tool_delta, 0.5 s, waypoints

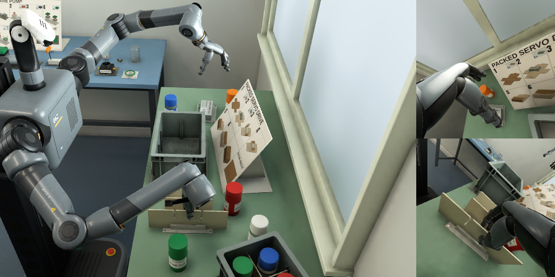R -22 953 841, 0 100 -1, -15 1 99, 21, tips 17 28 124, 25 65 125, 6 66 124, -14 66 121. L 56 720 1401, 0 100 1, -90 0 -43, 96, tips 17 13 122, 29 -106 123, 6 -107 125, -18 -107 121. Base. Camera 1894, 3 61 79, 100 -4 0

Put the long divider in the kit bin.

R499500511500500500481t500509500i498488500m500490500r502488500 L500500500 B500500500
